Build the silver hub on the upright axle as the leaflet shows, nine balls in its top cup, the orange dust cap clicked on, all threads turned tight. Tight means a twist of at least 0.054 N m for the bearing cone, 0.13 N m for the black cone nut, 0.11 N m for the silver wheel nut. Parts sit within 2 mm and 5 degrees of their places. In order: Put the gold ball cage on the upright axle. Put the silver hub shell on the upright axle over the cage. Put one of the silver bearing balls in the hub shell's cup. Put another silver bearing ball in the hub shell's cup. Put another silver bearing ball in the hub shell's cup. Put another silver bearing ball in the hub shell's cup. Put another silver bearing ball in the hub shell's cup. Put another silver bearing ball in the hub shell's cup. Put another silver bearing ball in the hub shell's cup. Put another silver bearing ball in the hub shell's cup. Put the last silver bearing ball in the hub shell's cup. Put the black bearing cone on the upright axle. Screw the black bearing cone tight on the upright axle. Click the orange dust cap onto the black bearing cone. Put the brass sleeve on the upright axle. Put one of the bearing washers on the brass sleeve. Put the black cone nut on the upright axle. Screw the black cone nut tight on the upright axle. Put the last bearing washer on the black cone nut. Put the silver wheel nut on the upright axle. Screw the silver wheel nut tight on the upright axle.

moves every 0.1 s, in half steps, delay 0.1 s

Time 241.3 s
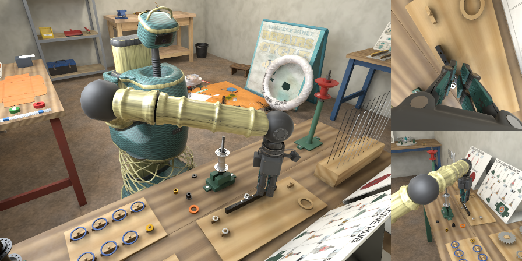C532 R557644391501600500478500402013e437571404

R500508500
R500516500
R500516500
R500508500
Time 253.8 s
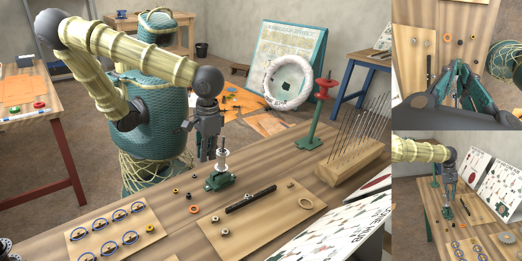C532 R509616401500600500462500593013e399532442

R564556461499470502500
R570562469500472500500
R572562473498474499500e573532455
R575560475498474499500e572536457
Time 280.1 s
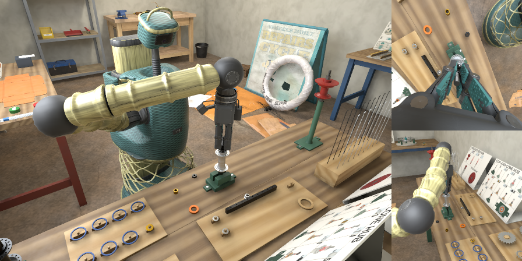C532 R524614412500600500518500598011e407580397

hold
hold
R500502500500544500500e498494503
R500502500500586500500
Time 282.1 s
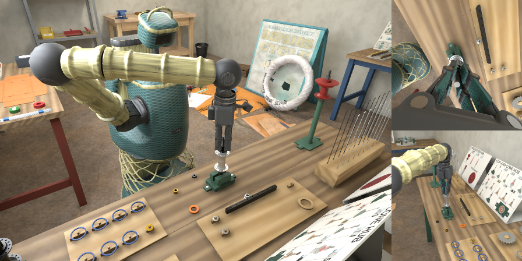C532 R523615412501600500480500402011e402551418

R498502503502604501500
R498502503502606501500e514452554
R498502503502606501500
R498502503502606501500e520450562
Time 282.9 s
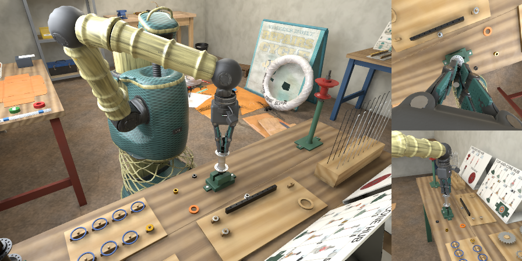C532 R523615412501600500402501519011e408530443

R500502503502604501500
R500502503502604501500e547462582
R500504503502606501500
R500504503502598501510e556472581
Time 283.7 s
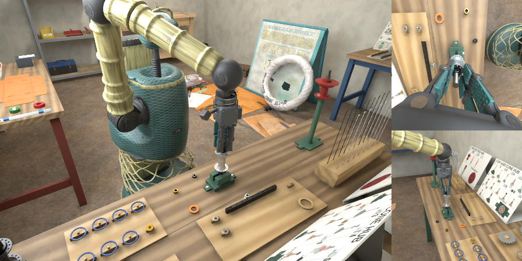C532 R523615412500600500478500598021e425518471

hold
hold
hold
R499500502500454500500e472512458
R499500502499408502500e447526421
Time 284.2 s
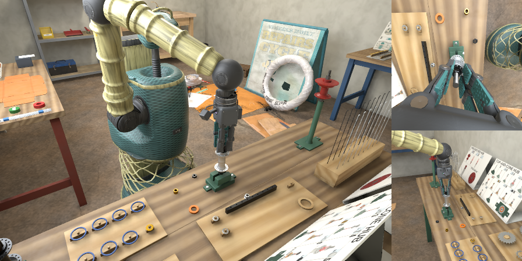C532 R523615412500600500478500598021e425517471

R497502498499392502500
R500500500500390500500e449540409
R502498501500390500500
R497500498500390500500e460548415
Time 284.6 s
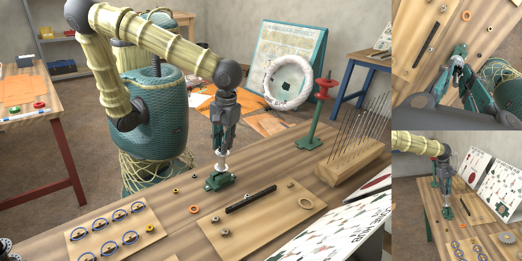C532 R523615413500600499417500556021e414524454

R500500500499388502500e464552416
R500500500499388502500
R500500500499390502500e477554429
R500500503500390500500
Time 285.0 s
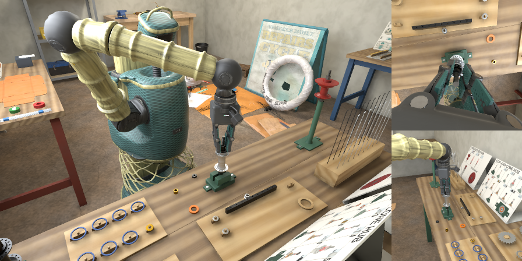C532 R523615412500600499403500478021e406534437

R500500500500390500500e484554436
R500500500499388502500
R500500500499390502500e493552447
R500500500499390502500
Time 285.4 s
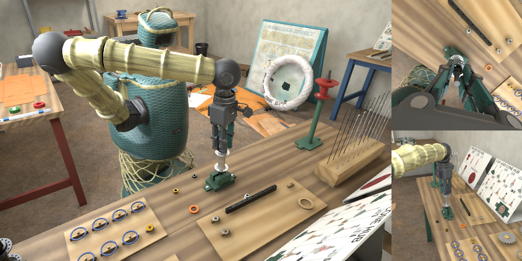C532 R523615412501600500451500413021e402546423

R500500500499390502500e497550455
R502500501499388502500
R502502501499388502500e502546458
R500500500500390500500
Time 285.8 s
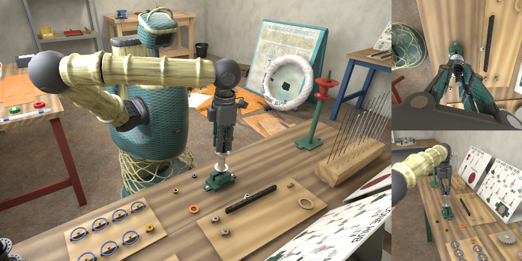C532 R523615412500600500531500405021e402556414

R500500500500388500500e504544465
R502500501499388502500
R503502500499388502500e509540472
R502500501499390502500
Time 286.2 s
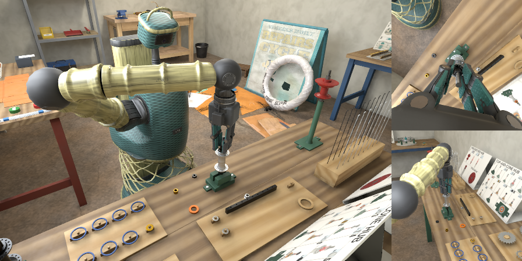C532 R523615412500600500591500459021e402565406

R502500501499388502500e508538473
R502500501499390502500
R503502500499392502500e510536477
R500500500500398500479
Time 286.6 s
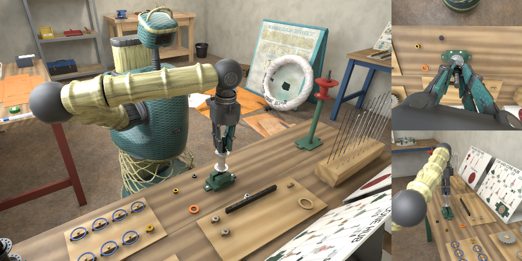C532 R523615412500600500595500530021e404573401

R500500500500434500500
R502500501500482500500
R500500500500538500500e499490504
R500500500500584500500
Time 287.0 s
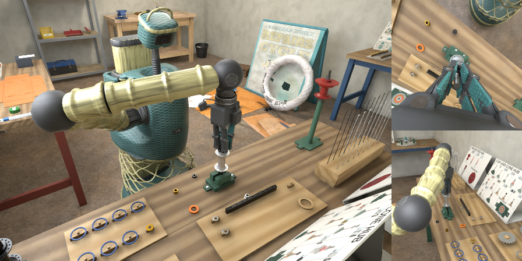C532 R523615412500600501564500577011e405577398

R499500502500606500500e492468519
R499500502500612500500
R497500500503614500500e492466524
R497500500503614500500
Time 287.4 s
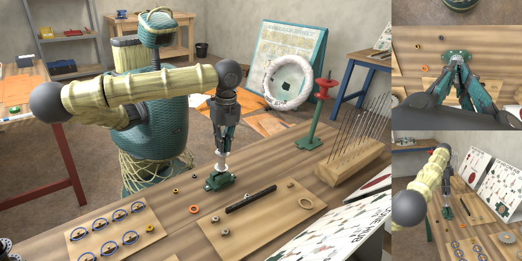C532 R523615412500600500598500519011e404571402

R497500500501614498500e492464527
R497500500500614500500
R497500500502612501500e495458532
R496500502502612501500
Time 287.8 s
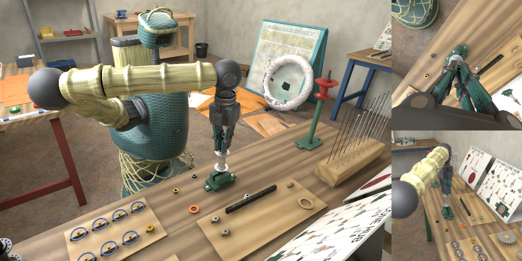C532 R523615412501600500580500440011e402563408

R496500502502614501500e497456536
R496500502502614501500
R496500502503614500500e501454541
R496500502502614501500
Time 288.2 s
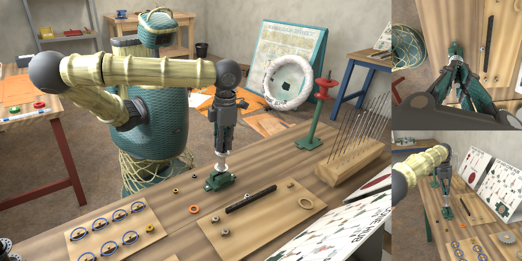C532 R523615412501600500510500400011e402554416

R496500502502614501500e506450551
R498500503502612501500
R498500503502614501500e513450558
R498500503502614501500
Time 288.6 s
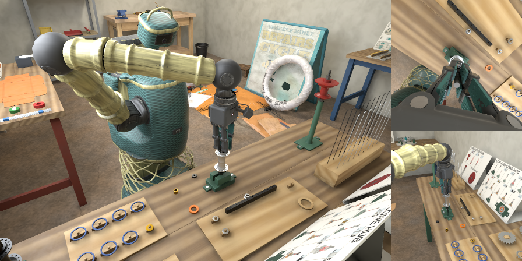C532 R523615412501600500441501419011e403543426

R498500503502614501500e521446567
R498500503502612501500
R498500503502614501500e531448575
R498502503502614501500
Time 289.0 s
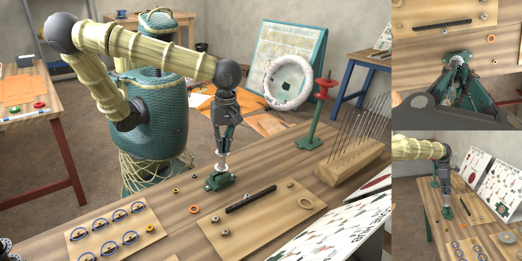C532 R523615412501600500400501499011e408532440

R499502504502614501500e540454585
R499502504502612501500
R500502503502614501500e553460592
R500502503500608500510
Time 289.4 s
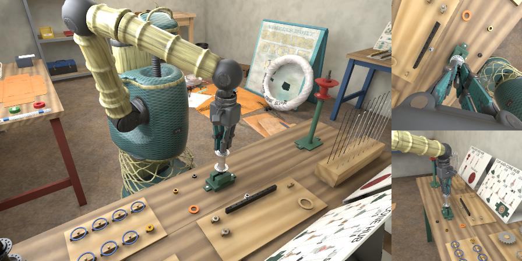C532 R523615412500600500425500566011e416523457

R500502503500572500500e537478559
hold
R498500499500506500500
hold
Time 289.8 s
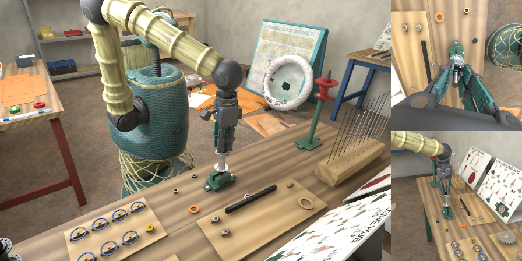C532 R523616413500600500477500597021e424518469

hold
hold
hold
hold
R500498500499454502500
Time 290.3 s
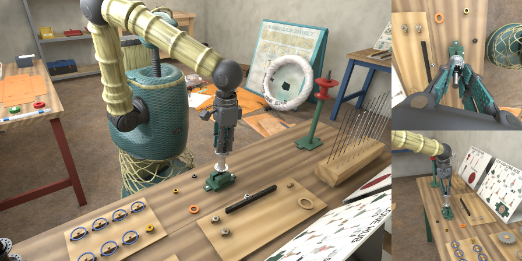C532 R523616412500600500478500598021e424518469

R500498500499408502500e452528425
R498500499500390500500
R497502498500390500500e447542408
R500498503499388502500
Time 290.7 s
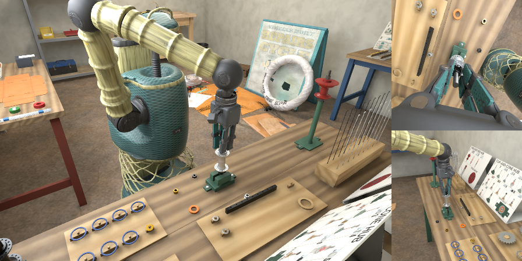C532 R523616412500600500431500573021e416523457

R500500500499390502500e461548416
R500500500500390500500
R498500499500390500500e469554423
R500500500499388502500
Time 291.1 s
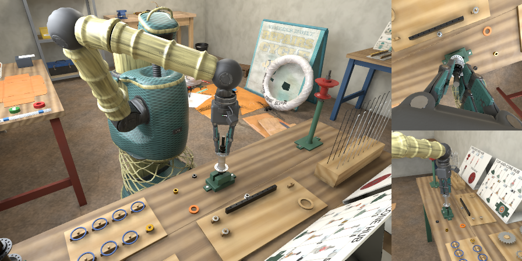C532 R523615412500600499400500509021e407532440

R500500500499390502500e483554434
R500500500499390502500
R498500499499390502500e489554443
R500500503500388503500
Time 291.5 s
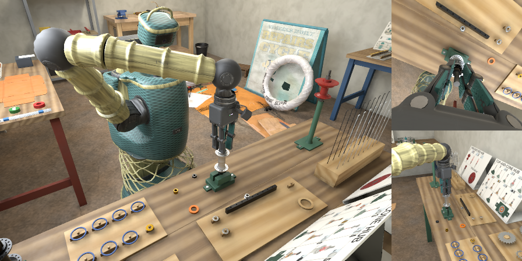C532 R523615412501600499433500425021e403544426

R502500501502390501500e495550451
R502500501500390500500
R500500500499390502500e499548459
R502500501499388502500
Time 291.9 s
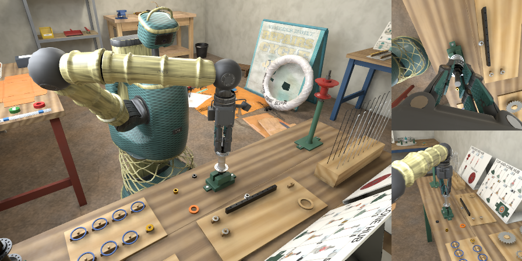C532 R523615412501600500510500401021e402554415

R501502498500390500500e503544464
R500500500500390500500
R502500501499388502500e506540469
R502500501497388500500
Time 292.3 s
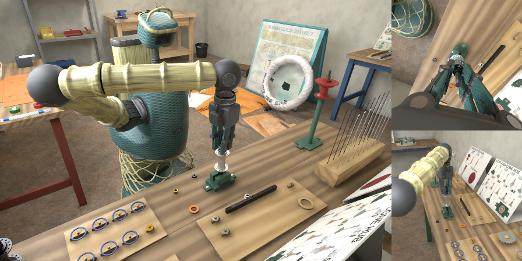C532 R523615412500600501580500440021e402563408

R502502501499390502500e509540472
R502500501499388502500
R503500500499390502500e508538476
R500500500500390500500
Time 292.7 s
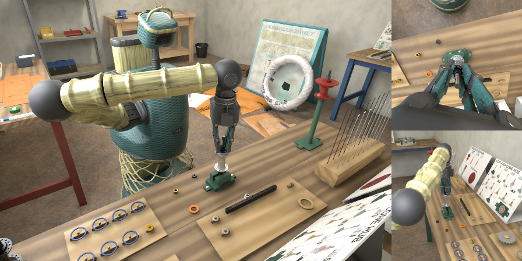C532 R523615412500600500598500519021e404572402

R502500501500398500479
R502500501499436502500
R502500501499482502500e505508494
R500498500500538500500
